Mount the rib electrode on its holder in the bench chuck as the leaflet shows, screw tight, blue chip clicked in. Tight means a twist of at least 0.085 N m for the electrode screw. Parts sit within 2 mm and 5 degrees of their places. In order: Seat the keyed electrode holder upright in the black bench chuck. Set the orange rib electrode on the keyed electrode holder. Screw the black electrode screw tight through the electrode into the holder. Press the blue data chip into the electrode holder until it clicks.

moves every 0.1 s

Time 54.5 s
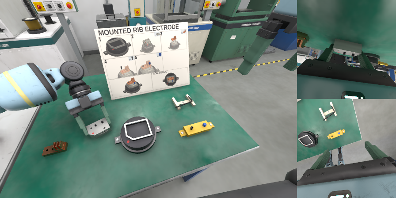C546 R566536308500600500599500517110e627516276 L454594302540570441583501556072e389549271 E492546

hold
hold
hold
hold
L500500500500500500518
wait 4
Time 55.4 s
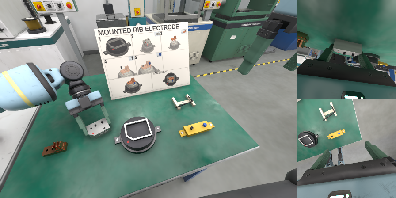C546 R566536308500600500599500517110e627516276 L454594302540571441583500556077e389549271 E492546

hold
hold
hold
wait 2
L500498500504500503500
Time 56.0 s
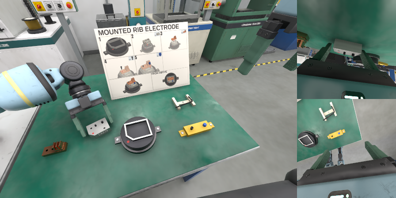C546 R566536308500600500599500517110e627516276 L454594302539571442583501556090e389549271 E492546

L500496500510500506500
L500493501516500510500
L499491501520500513500
L499489501523500515500e492473493
